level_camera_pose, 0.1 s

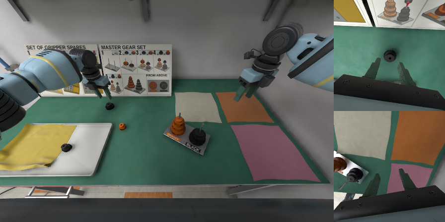R 319 308 352, 0 100 0, 94 0 34, 53. L -343 409 466, 0 100 0, 98 0 -18, 48. Base. Head 0 49. Camera 1310, 0 75 66, 100 0 0
R580577338500600500594500534053 L414602366500600500598500482048 B500500500 E500500

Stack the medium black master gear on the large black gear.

hold
